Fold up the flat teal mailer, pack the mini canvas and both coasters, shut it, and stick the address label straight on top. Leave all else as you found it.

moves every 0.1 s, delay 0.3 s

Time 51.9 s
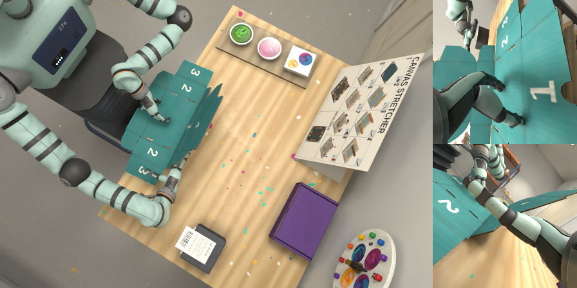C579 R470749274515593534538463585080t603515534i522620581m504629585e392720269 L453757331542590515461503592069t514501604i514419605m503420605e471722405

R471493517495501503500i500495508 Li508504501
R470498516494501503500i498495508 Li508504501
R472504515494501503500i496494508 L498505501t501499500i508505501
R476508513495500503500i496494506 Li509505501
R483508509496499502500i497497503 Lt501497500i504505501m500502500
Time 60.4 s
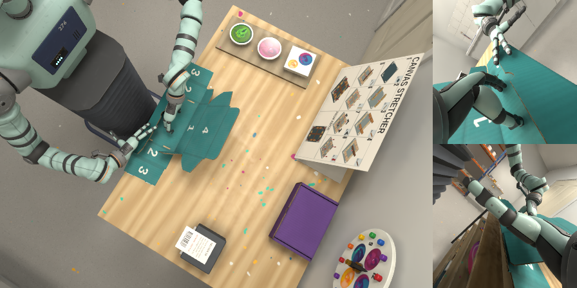C579 R432762303529591531562458566080t603515534i522621581m490635575e339752291 L465757322513599494540501592068t513501604i518420605m504420605e483703416

R469522496503500498500m514484519
R481517494502500500500m500484519 Li501500500
Rm483485519 Lt503502500
Rm486494507
Rm491504497
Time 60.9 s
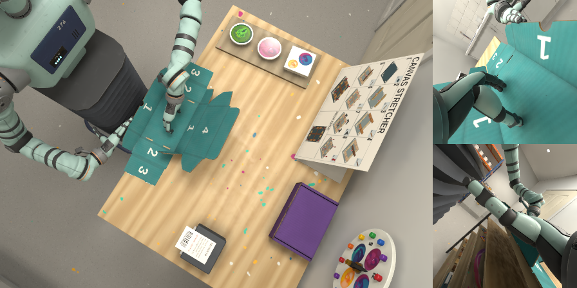C579 R415765307538585538557447562080t603515534i523620582m520633577e323751301 L464757322513599494540500592068t511500605i518419605m504420605e482703416

R502497502499500501500m498507493
R514490505498500502500m500506494 Lt503502499
R526483507496500504500 Li499500500
R533484499495500505500m500504495
R534489490495501505500m499506493e537500476 Lt503501500
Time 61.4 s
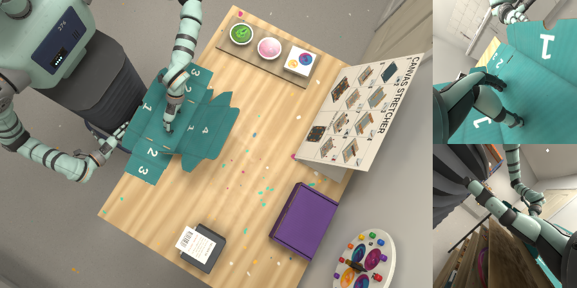C579 R414767306536585538558448562080t603515534i522620581m503625589e322751301 L464757322513599494540500592068t512501605i519420605m504420605e482703416

R530500487496501504500m496507492e533501485
R524508489497501502500m492505493
R514507494499501501500m488500499 Lt504501500
Rm486498501 Li500501500
Rm484497501
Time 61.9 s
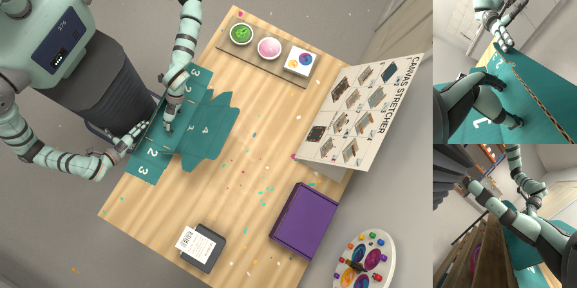C579 R430762304529591531562458566080t603515534i522620581m507632581e338751291 L464757322513599494540501591069t512502604i518420605m504420605e482703416

Rm483498500 Lt504501501
Rm484499498
R501501499 Lt505500501
R499500500m491500498
R490494505501502501500m494501498
